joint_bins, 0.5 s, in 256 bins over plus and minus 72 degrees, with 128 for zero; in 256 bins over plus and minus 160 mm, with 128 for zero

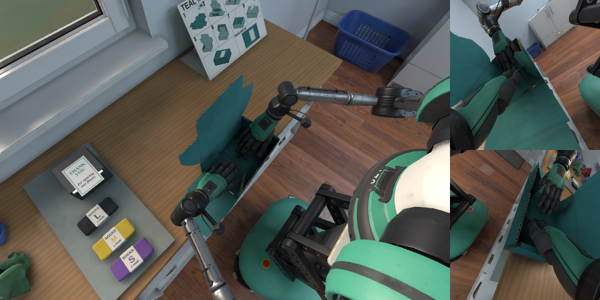R joints 25 38 -39 106 57 -76 -40, 397 -121 787, -1 -21 -98, 17 96 -21, 32, tips 55 104 74, 27 144 97, 4 158 96, -18 147 96, -40 123 85. L joints 14 33 -25 91 86 -68 -78, 402 115 754, 2 -28 -96, -6 96 -28, 29, tips 55 -104 74, 27 -143 97, 4 -153 102, -18 -145 97, -40 -124 85. Torso joints 283. Base. Camera 248 317 1545, 27 -37 -89, -77 -64 3

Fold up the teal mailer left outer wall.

128 128 128 128 128 128 128 45 128 128 128 127 128 128 128 128 128 128 128 128 128 128 128 123 136 135 130 134 125 124 79 129 129 128 128 128 128 128 128 128 128 128 128 128 129 128 128 128 128 128
